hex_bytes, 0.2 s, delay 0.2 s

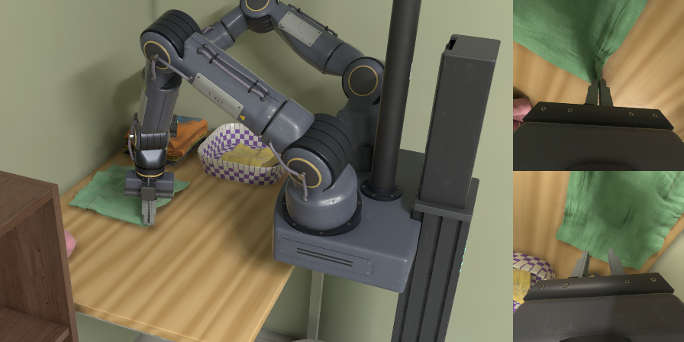R -247 792 1523, -6 100 -1, -99 -7 -11, 35. L -233 844 1306, -7 100 0, 100 7 5, 3. Base. Camera 866, 1 48 88, 100 -3 0

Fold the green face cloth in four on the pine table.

84876F8128077EF913AFA8048027FC81D80D883FE9800800800
